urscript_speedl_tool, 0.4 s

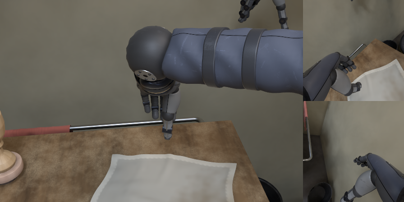R 281 328 875, 0 100 0, -76 0 65, 96, tips 15 -12 123, 21 106 124, 4 106 125, -13 107 122, -28 104 102. L 20 395 533, 0 100 0, -9 0 -100, 39, tips 15 -20 124, 21 -74 125, 4 -74 125, -12 -75 122, -28 -77 109. Camera 1302, -2 54 84, 100 3 0

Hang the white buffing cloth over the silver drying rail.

speedl(in_tool([-0.001, -0.001, 0.102, 0.00, 0.00, 0.00]), a=5) # right
rq_move(0) # right
set_thumb([0.000, 0.000, 0.000]) # right
set_index([0.000, 0.000, 0.000]) # right
set_middle([0.000, 0.000, 0.000]) # right
set_ring([0.000, 0.000, 0.000]) # right
set_little([0.000, 0.000, 0.000]) # right
speedl(in_tool([-0.001, 0.001, 0.100, 0.00, 0.00, 0.00]), a=5) # left
rq_move(150) # left
set_thumb([0.000, 0.000, 0.000]) # left
set_index([0.000, 0.000, 0.000]) # left
set_middle([0.000, 0.000, 0.000]) # left
set_ring([0.000, 0.000, 0.000]) # left
set_little([0.000, 0.000, 0.000]) # left
